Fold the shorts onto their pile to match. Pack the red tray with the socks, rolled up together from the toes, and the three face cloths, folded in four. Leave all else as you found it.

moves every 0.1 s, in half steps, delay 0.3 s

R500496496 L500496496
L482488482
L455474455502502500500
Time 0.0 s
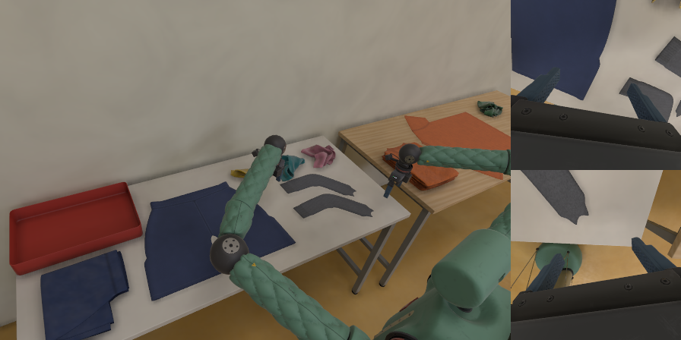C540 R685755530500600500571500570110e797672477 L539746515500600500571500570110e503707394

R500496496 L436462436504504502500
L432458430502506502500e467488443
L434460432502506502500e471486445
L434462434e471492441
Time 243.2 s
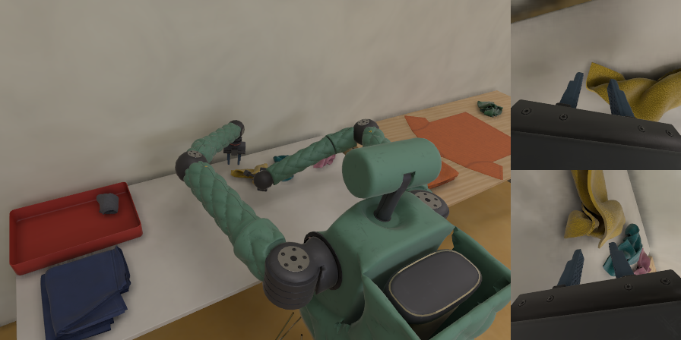C540 R538780565509564576507423564042e643692554 L498779590500600500600500506041e465689471

hold
R502506504506500500497 L500512498500504500497
R502514510514500498494 L500528498500508500500
R502518514518500498500 L502538496500510500500
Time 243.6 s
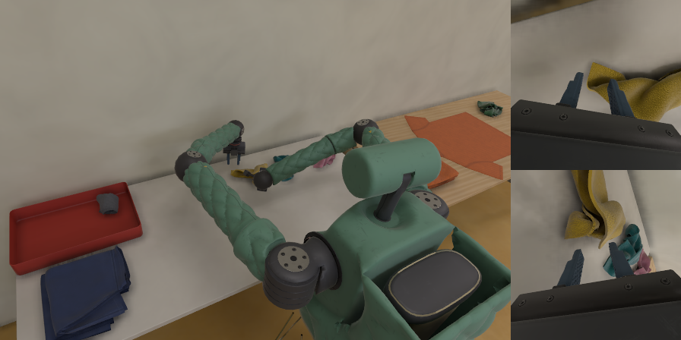C540 R538780565509564576507423564042e643692554 L497779590500600500600500506041e464689471

R502514514516500498500 L500534498500510500495
R504508514510500498500 L500534498500510500500
R502502514 L502532498502508500500
R502498518e494500500 L502522496502506500500e528526517
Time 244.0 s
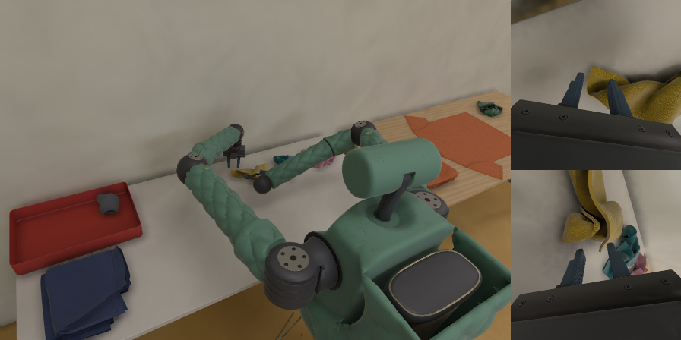C540 R538783568510557582507418557036e641694554 L498785590500600500600500500033e466693471

R502498518 L500510496
R502496518 L500504498
R502496516 L500506496
R502496518 L500506498
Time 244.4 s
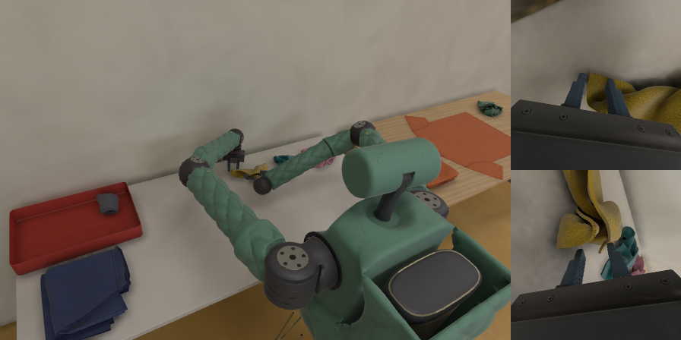C540 R539784572510554583506416554036e641694554 L498792590500600500600500495033e467697472

R502498518500500500495 L500506498500500500496
R502498510 L500504496
R500498502500500500489 L502504496500500500492
hold
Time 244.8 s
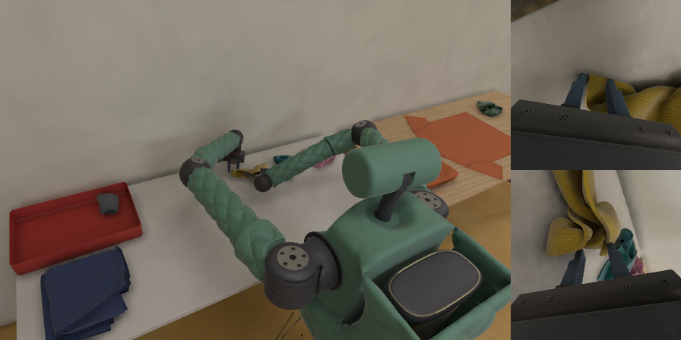C540 R539784576510554583506416554036e642693554 L498793590500600500600500495033e468697472

R498496498500500500493 L502504496500500500493
R500496498
R500496498500500500496 L502504496500500502497
L504504496
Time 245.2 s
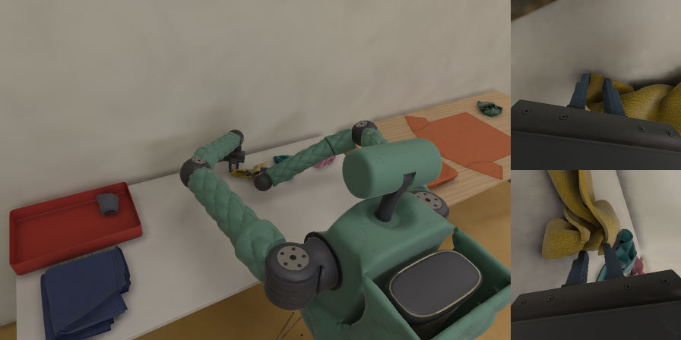C540 R539784577510555583506416554019e642693554 L498793590501600500600499495017e468698472

R500496498500500500495 L504504496500500500496
L504504494
R500496498502500500497 L502504494500498500497
hold
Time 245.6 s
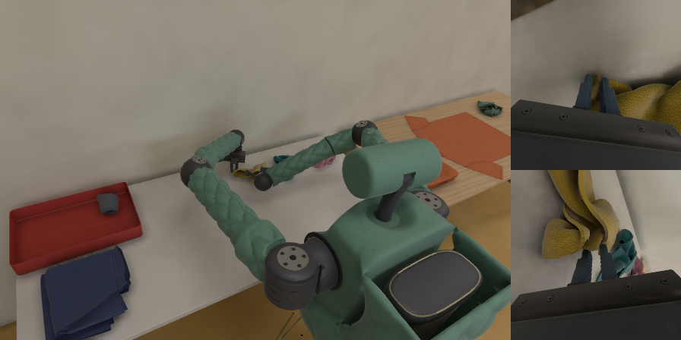C540 R539784577510555583506416554009e643693554 L499793590500600500600500495009e468698473

R498498496 L502504496
L504504496
hold
L504504494500500500490
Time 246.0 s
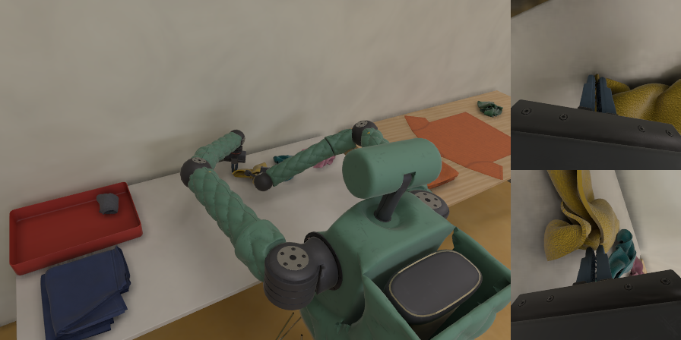C540 R539784577510554583507416554004e643693554 L499793590500600500600500495005e468698473

hold
R500496498 L500504496
hold
hold
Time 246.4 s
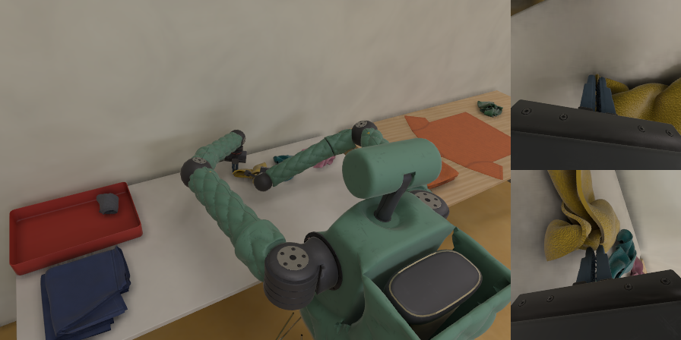C540 R539784577510554583507416554004e642694554 L500793590500600500600500495004e468698473

hold
hold
hold
R498496496
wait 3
R502478496492500500500 L498480494500494500500
R502460496484500502500e514480502 L496458492500488500500
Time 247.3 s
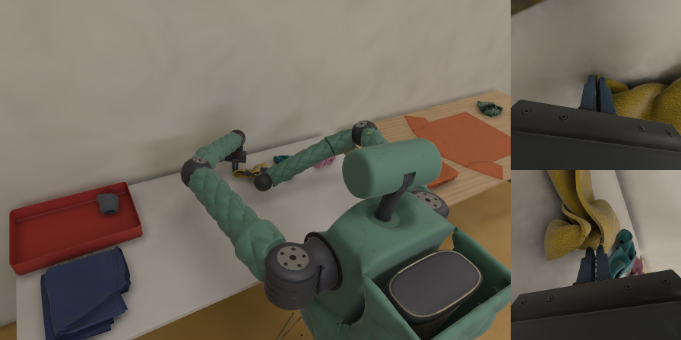C540 R539784577510554583507416554004e642694554 L500793590500600500600500495004e469698473

R502448496482500504500e520474503 L494442490500484500500
R502448494480500501500e522474503 L494436486500482500500
R504450492480500501500e522482501 L494438484500480500500
R504450492480500501500e518484500 L492440486500480500500
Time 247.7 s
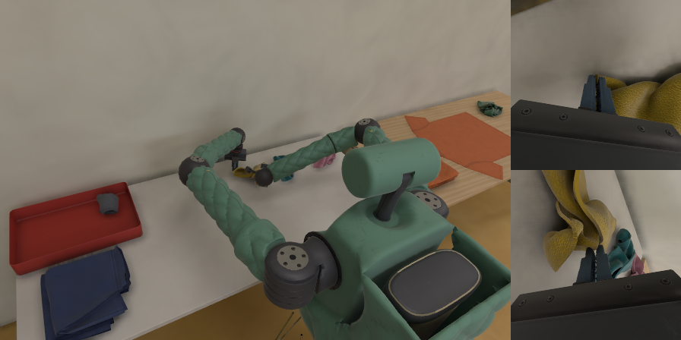C540 R539779577509560579507420560004e645691554 L500788590500600500600500501004e467696472

R502452492480500501500e516484500 L494440486500478500500
R504454492480500501500e518484500 L492446482500476500500
R502446490482500504500e520478501 L492436484500476500500
R504448486480500503500 L495438480500476500500e496476498
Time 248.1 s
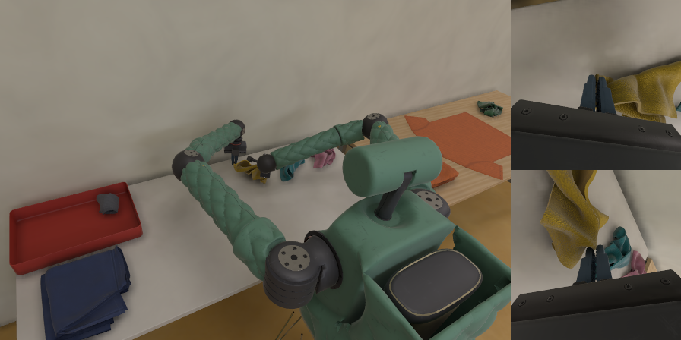C540 R540769576508571570508430571004e651684555 L498776587500600500599500515004e462687469

R504444484480498501500 L493436476500472500500e492474496
R504444482480496501500e502488498 L493436472500470498500e490476492
R503444480478494501500e516490498 L495436468500470498500e488476490
R505446478476494501500e522490499 L495436466498468500500
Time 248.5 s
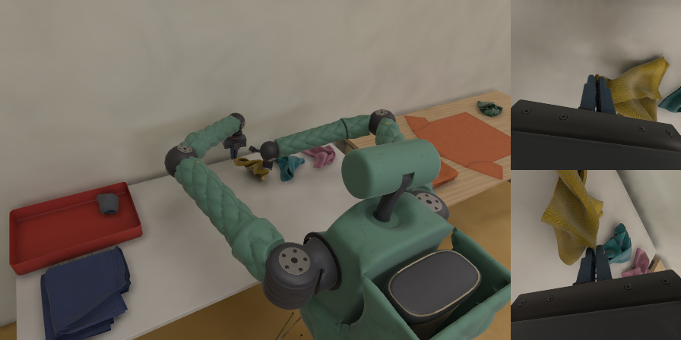C540 R541759574507581559509441580004e657679555 L497764584499600500595500532004e457680466

R505440474476492501500e518484496 L495432464498466500500
R505444470478492501500e514490498 L497436460500466500500
R505446468478492501500e512494498 L495440456500466500500
R503442470480490501500e508486498 L497432458500466500500
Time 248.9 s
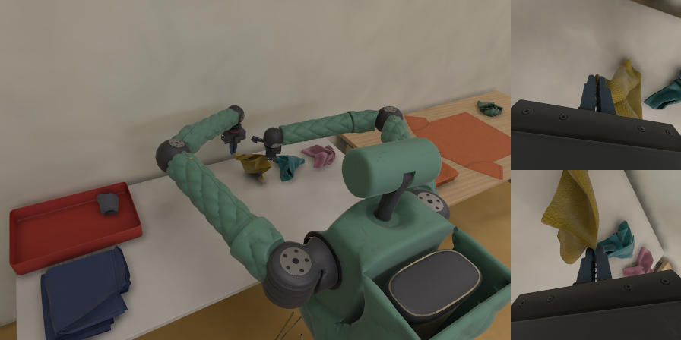C540 R542748570504589545506454589004e663674554 L496750578500600500585500552004e452671461

R505452468480490499500e506492498 L497446452498464498500
R505450466480490499500e502492498 L497446452500464498500
R503452464482490500500 L497448450500464500500
R503456464486490500500 L499452448500466500500
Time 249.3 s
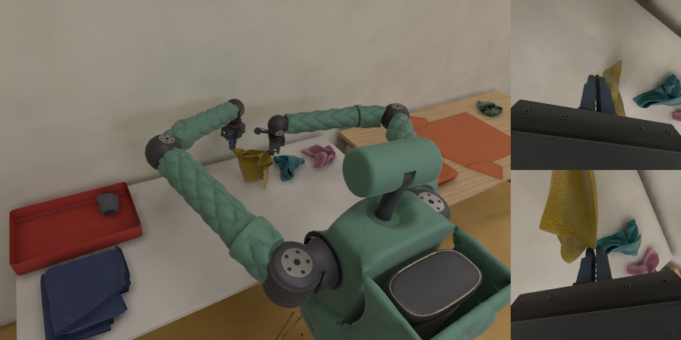C540 R543737564500595532500468595004e668670553 L496738569500600500570500572004e446662454

R505460462486490498500 L499456446498464500500
R507462460486488498500 L499460442498464500500
R505466458488488498500 L502464438500464500500
R505466458490488498500 L502466434500464500500
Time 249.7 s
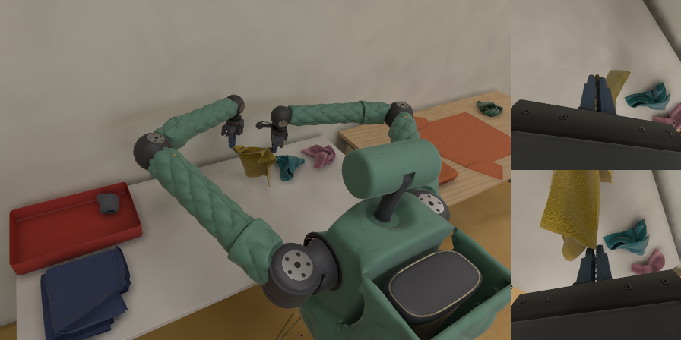C540 R544728557498598520493480598004e671667552 L495728559500600501549500587004e440656446

R503466454490486498500 L502466428500462500500e479480463
R505468450490484498500 L504468422500464498500e479482461
R505470446490484498500 L506468418500464498500e477482455
R505470446490486498500 L508472416498462500500e479486457
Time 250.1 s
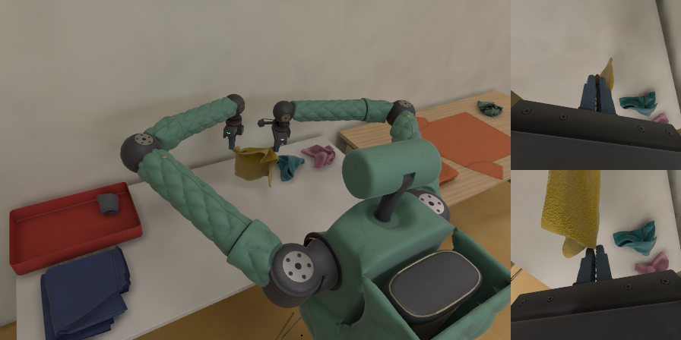C540 R545721549498599512484488598004e672665552 L496721547500600500525500597004e435651437

R503474446492484498500 L510472414498464500500e479486455
R505476446492484498500 L512476412498464500500e479488453
R505478444494484498500 L512478412500466500500e479490451
R507482446496486498500 L514484414500468500500e481494456
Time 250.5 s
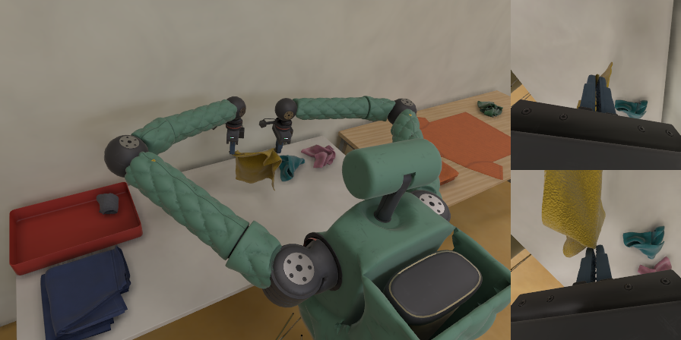C540 R546715538499600505473495596004e672663552 L497716530500600501498499600004e429645425

R507488448496488498500 L514486420498472498500e485492460
R507490450498488498500 L516492424498474498500
R507494456498490500500 L518494430498478500500
R509496456498490500500e492502502 L518498432500480500500
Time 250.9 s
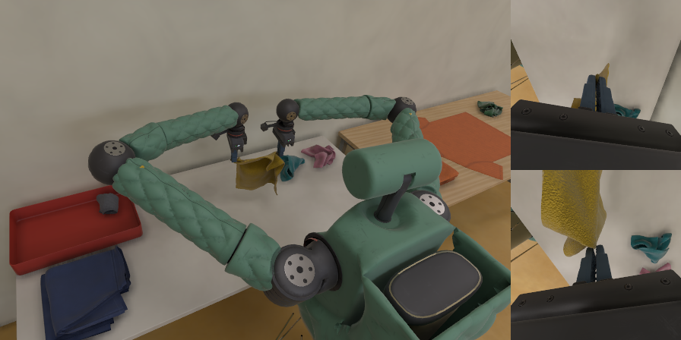C540 R547712527500600501463499593004e671661552 L499712512500600501474499597004e424641413

R511498458500492500500e494500502 L518498436500484500500
R511496458500492500500e492502502 L518498438500484500500
R509498460500492500500e492502502 L520496438498486500500
R509498464500494500500 L519496444498488500500
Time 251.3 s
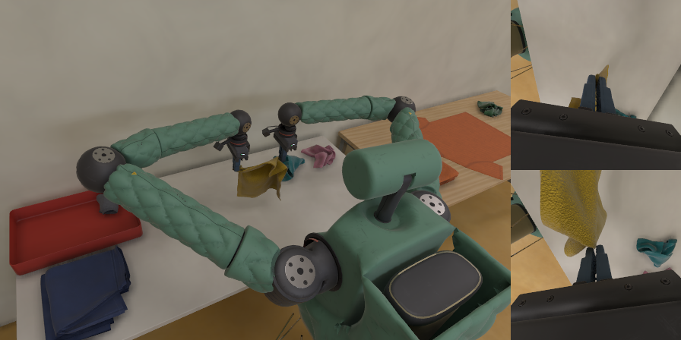C540 R549711518500600500456500590004e670661552 L502712498500600501460500592004e421639404

R507496478500496500500 L513498466
L504498488
L502498498500498500500
hold
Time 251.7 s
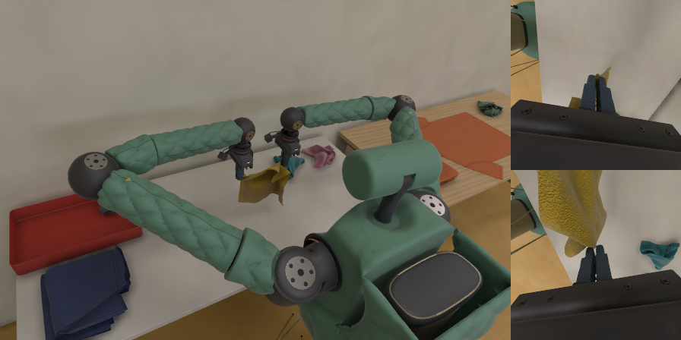C540 R550711511500600501452500588004e669659552 L506711486500600500452500588004e419638397

hold
R504498496
hold
L504496498
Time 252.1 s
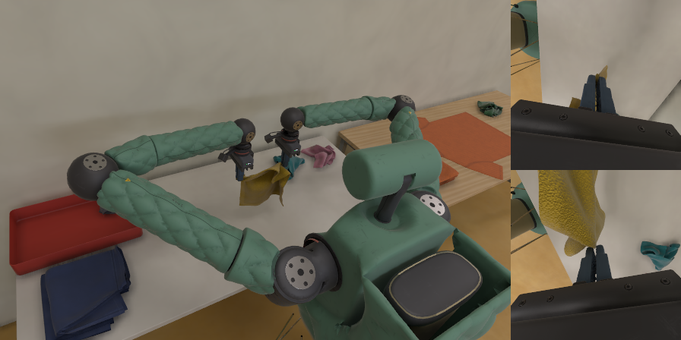C540 R550711511500600500451500587004e669659552 L506712486500600500451500587004e419638396

L504496498
hold
hold
hold
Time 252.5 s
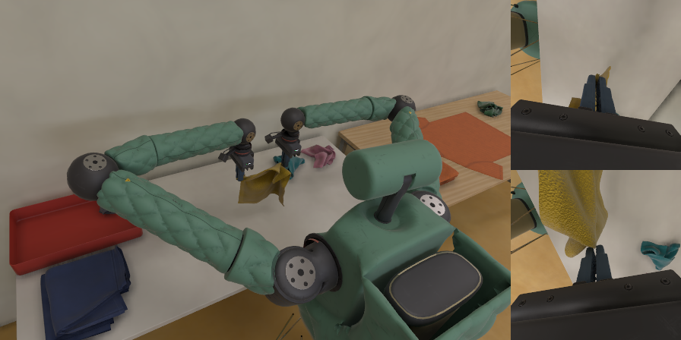C540 R551711510500600500451500587004e669659552 L506711486500600500451500587004e419638396

hold
hold
hold
hold
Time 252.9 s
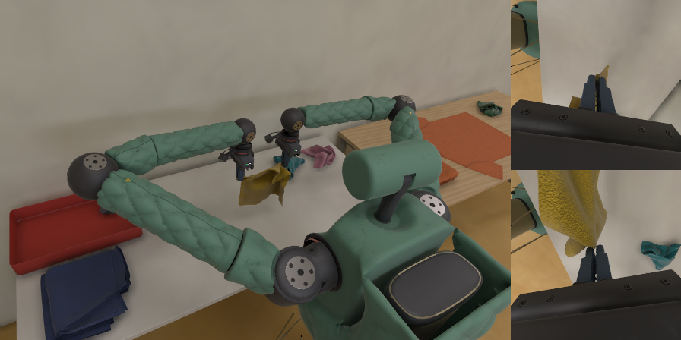C540 R551711511500600500451500587004e669660552 L506711486500600500451500587004e419638396

hold
hold
hold
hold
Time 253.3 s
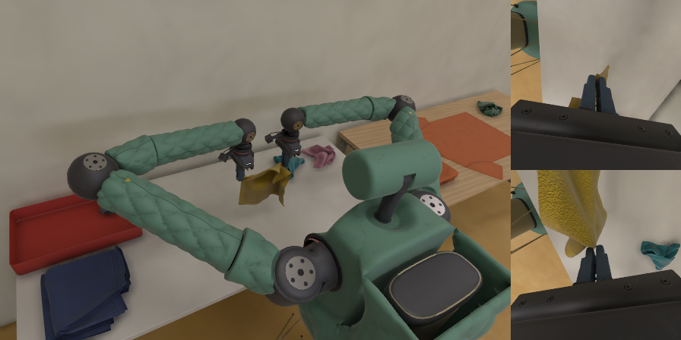C540 R551711511500600500451500587004e669660552 L506711486500600500451500587004e419638396

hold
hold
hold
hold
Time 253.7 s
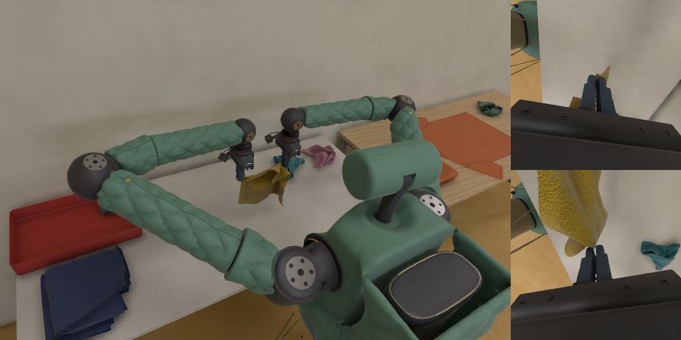C540 R551711511500600500451500587004e669660552 L506711486500600500451500587004e419638396

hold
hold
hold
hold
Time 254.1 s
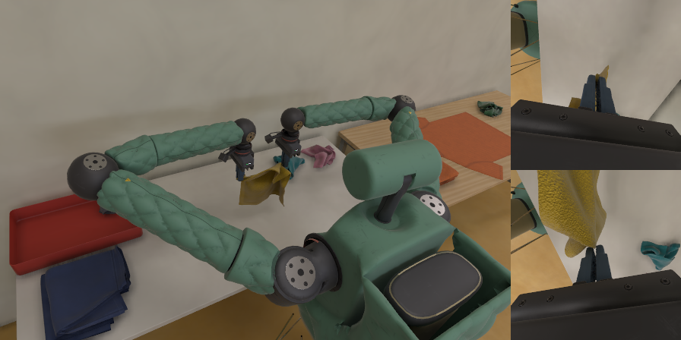C540 R551711511500600500451500587004e669660552 L506711486500600500451500587004e419638396

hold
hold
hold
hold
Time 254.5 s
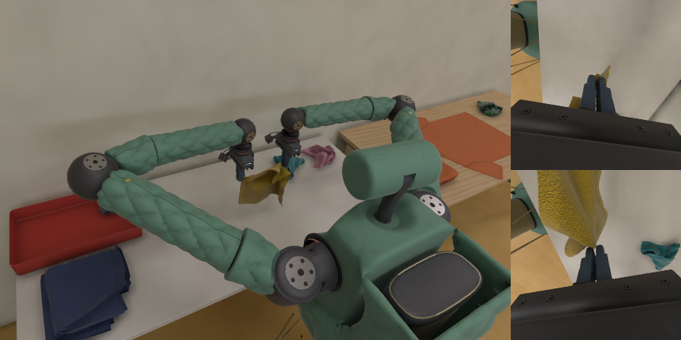C540 R551711511500600500451500587004e669660552 L506711486500600500451500587004e419638396

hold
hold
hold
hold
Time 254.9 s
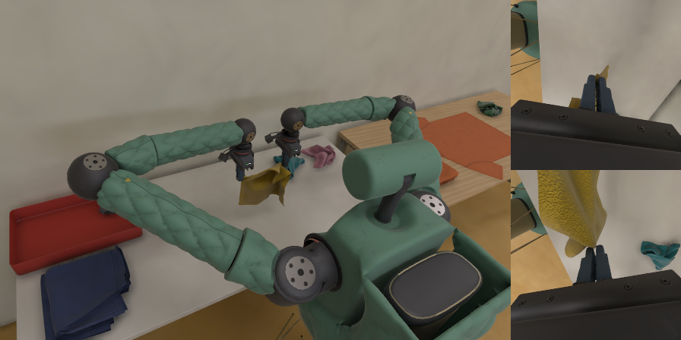C540 R551711511500600500451500587004e669660552 L506711486500600500451500587004e419638396

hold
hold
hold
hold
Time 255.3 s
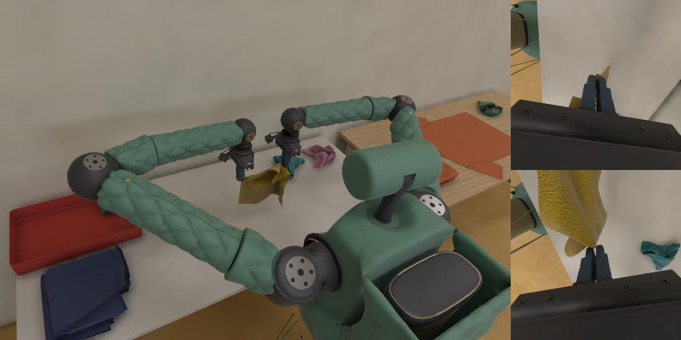C540 R551711511500600500451500587004e669660552 L506711486500600500451500587004e419638396

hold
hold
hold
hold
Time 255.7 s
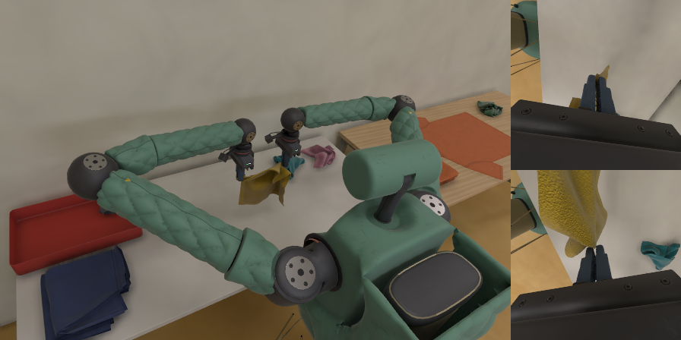C540 R551711511500600500451500587004e669660552 L506711486500600500451500587004e419638396

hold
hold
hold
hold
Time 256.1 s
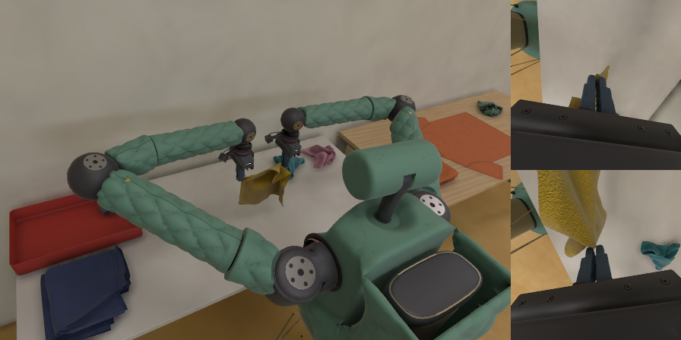C540 R551711511500600500451500587004e669660552 L506711486500600500451500587004e419638396

L496496494
L490496490
L486498488
L486498490
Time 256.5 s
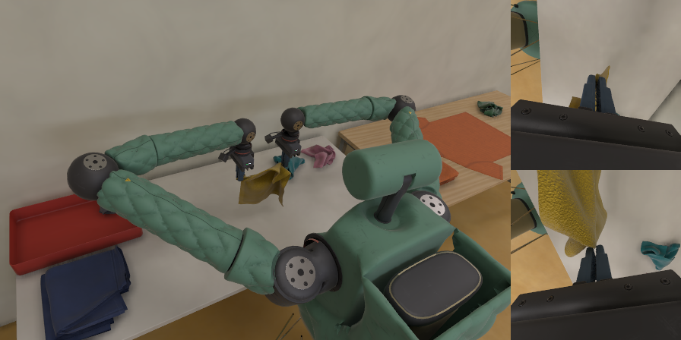C540 R551711511500600500451500587004e669660552 L506711486500600500451500587004e419638396

L486498490
L488496490
L494496494
hold
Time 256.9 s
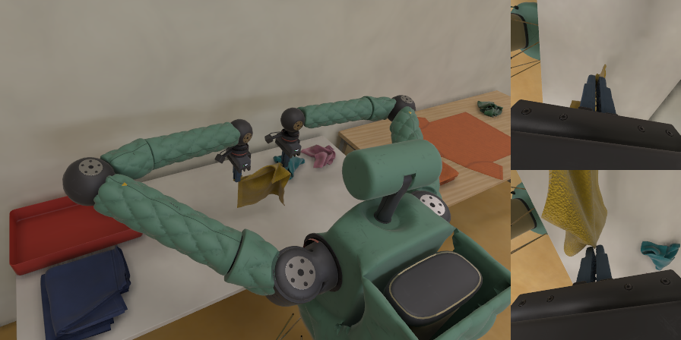C540 R551711510500600500451500587004e669660552 L503711484500600500451500587004e417639393

L502498498
hold
hold
R502496498
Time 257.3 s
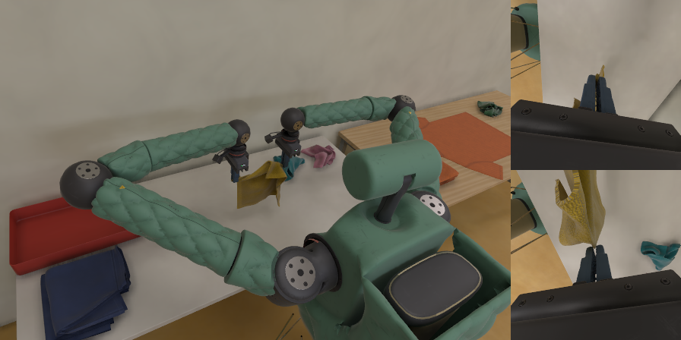C540 R551711510500600500451500587004e669660552 L502711483500600500451500587004e417640391

hold
R504496498
hold
hold
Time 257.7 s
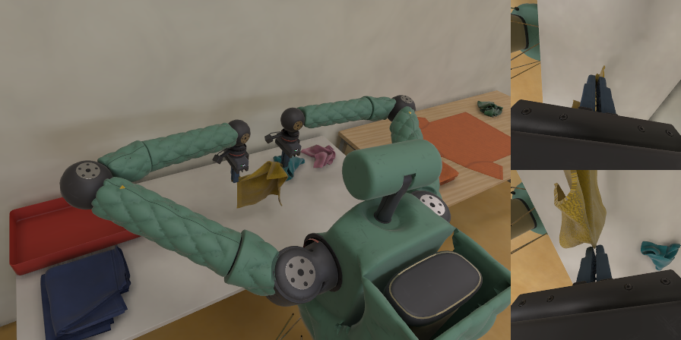C540 R551711510500600500451500587004e669660552 L502711483500600500451500587004e417640391

hold
hold
hold
hold
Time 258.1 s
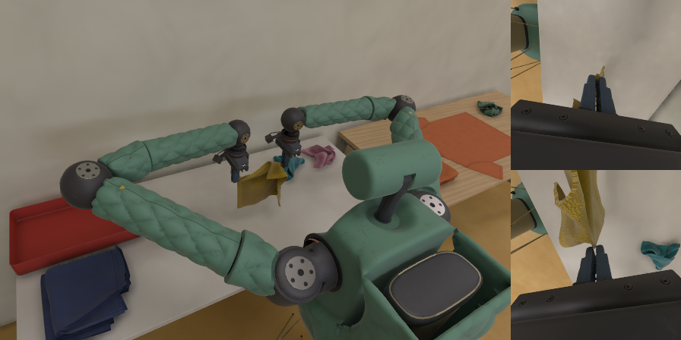C540 R551711510500600500451500587004e670659552 L502711483500600500451500587004e417640391

hold
hold
hold
hold
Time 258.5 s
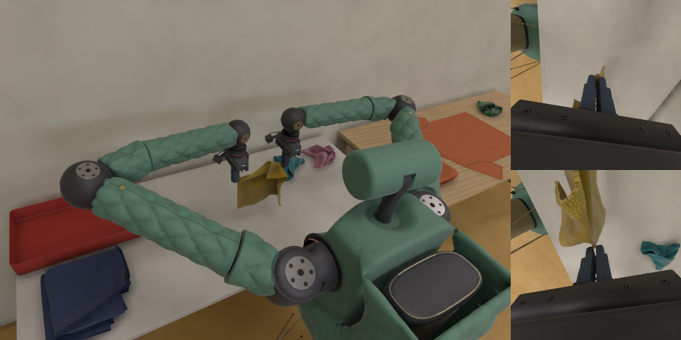C540 R551711510500600500451500587004e670659552 L502711483500600500451500587004e417640391

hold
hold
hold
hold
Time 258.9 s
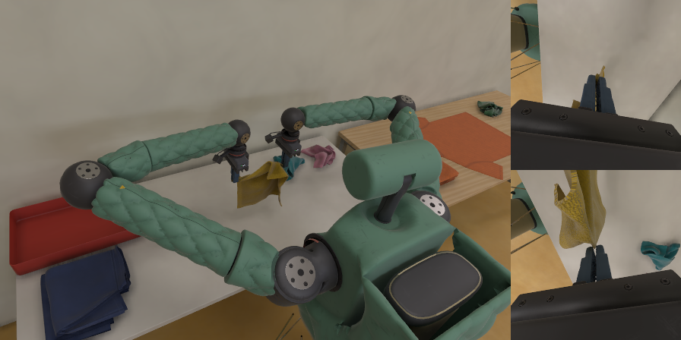C540 R551711510500600500451500587004e670659552 L502711483500600500451500587004e417640391

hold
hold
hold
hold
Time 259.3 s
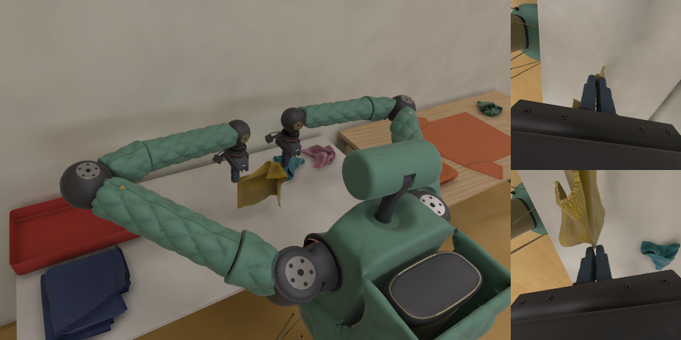C540 R551711510500600500451500587004e670659552 L502711483500600500451500587004e417640391

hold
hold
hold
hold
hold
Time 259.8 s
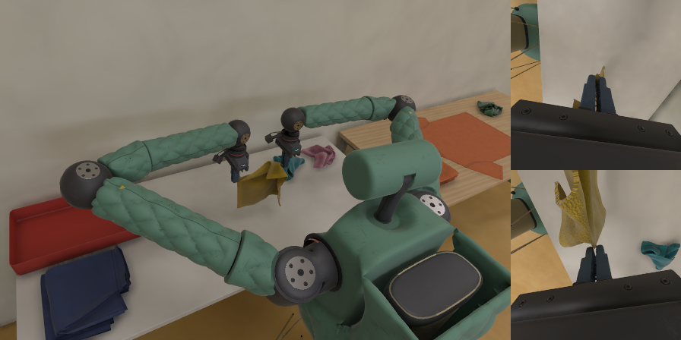C540 R551711510500600500451500587004e670659552 L502711483500600500451500587004e417640391

L496498496
R504498500 L490498494
L488496492
R504496500 L488496490
L488496490e498502494
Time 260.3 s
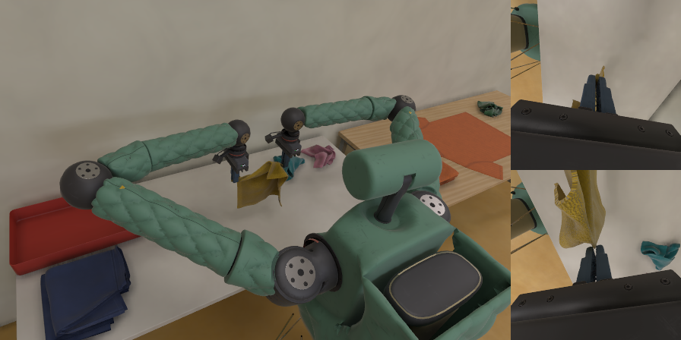C540 R551711510500600500451500587004e670659552 L501711483500600500451500587004e417640390

L490498490
R506498500
hold
hold
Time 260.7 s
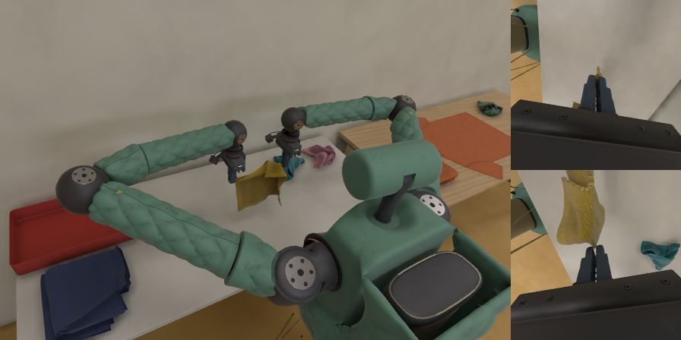C540 R551711511500600500451500587004e670660552 L498711481500600500451500587004e416641387

L500496498
hold
hold
hold
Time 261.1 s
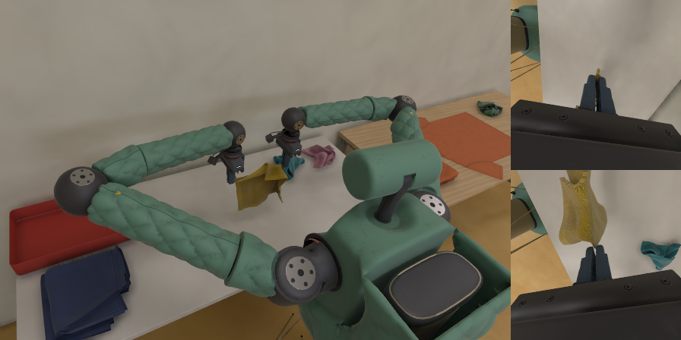C540 R551711511500600500451500587004e670660552 L498711481500600500451500587004e415641386

hold
hold
hold
hold
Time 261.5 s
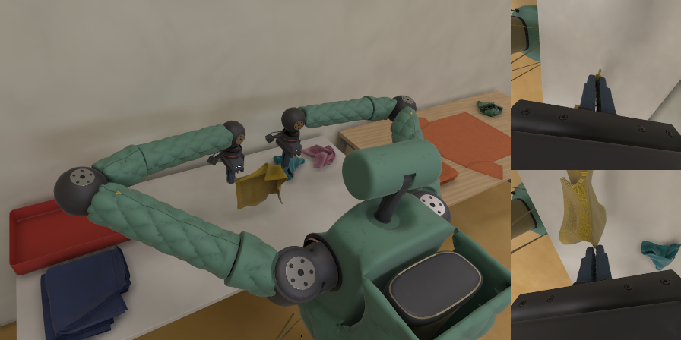C540 R551711511500600500451500587004e670660552 L498711481500600500451500587004e415641386

hold
hold
hold
hold
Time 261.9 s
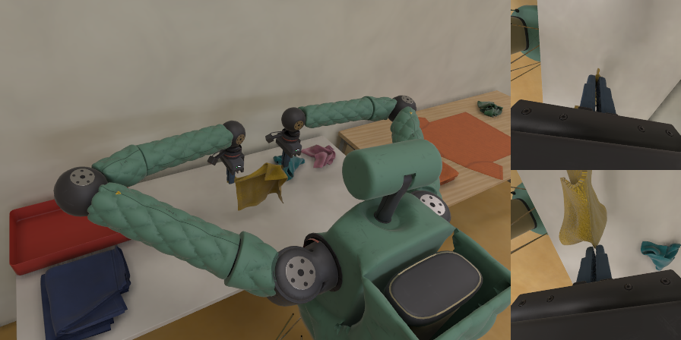C540 R551711511500600500451500587004e670660552 L498711481500600500451500587004e415641386

hold
hold
hold
hold
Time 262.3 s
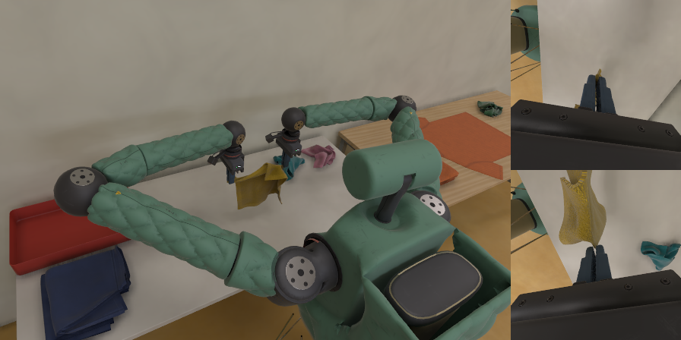C540 R551711511500600500451500587004e670660552 L498711481500600500451500587004e415641386

hold
hold
hold
R508522488 L508522490
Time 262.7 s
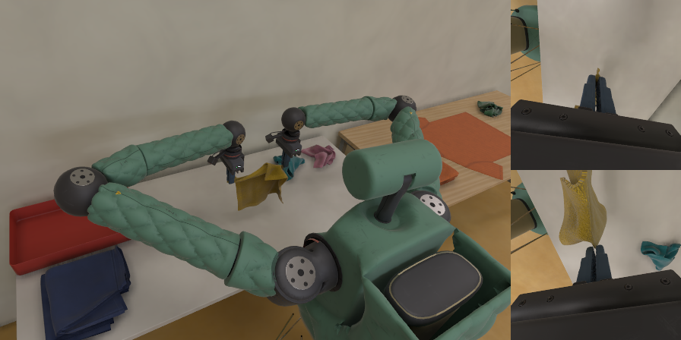C540 R551711511500600500451500587004e670660552 L498711481500600500451500587004e415641386

R513546480 L514548482
R510558482 L514558482
R508556488 L508556488e498524518
R504558496 L504556496e497524520
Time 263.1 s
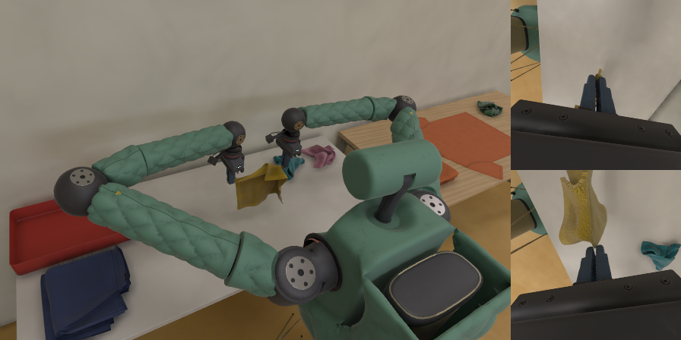C540 R551713510500600500451500587004e670661552 L498713480500600500451500587004e415642386

R502554504 L500554502e497526522
R498552512 L496552510e497528524
R494548518 L492548516e499526526
R491550520 L489550520e499528528
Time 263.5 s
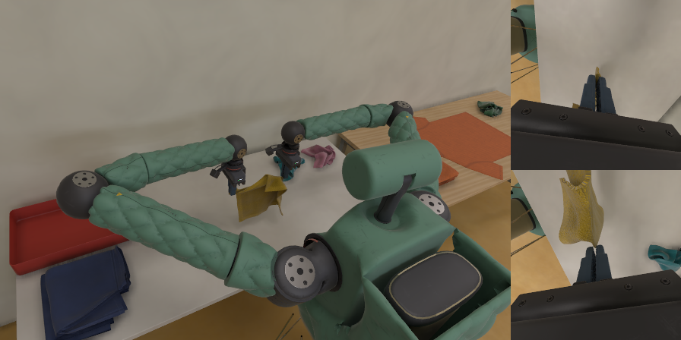C540 R552725507500600500451500587004e670667553 L500725478500600500451500587004e414646388

R489548524 L487548522e501524528
R487550528 L485550526
R485550532 L483550530
R483550538e484526504 L479552535
